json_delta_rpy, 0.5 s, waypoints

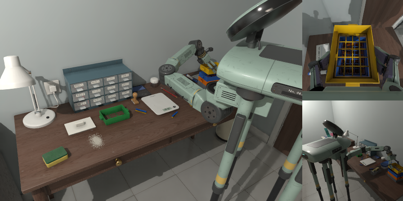R 481 -614 155, -37 -57 -73, -84 54 0, 105. Base. Camera 22 849 770, 47 -71 -53, -82 -57 3

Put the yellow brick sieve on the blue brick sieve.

{"arm": {"position": {"x": -0.6, "y": -1.6, "z": -22.5}, "rotation": {"roll": -0.1, "pitch": -0.3, "yaw": -0.7}, "grip": 0.81}, "base": {"forward": -0.1, "left": 0.2, "turn_left": 0.0}}
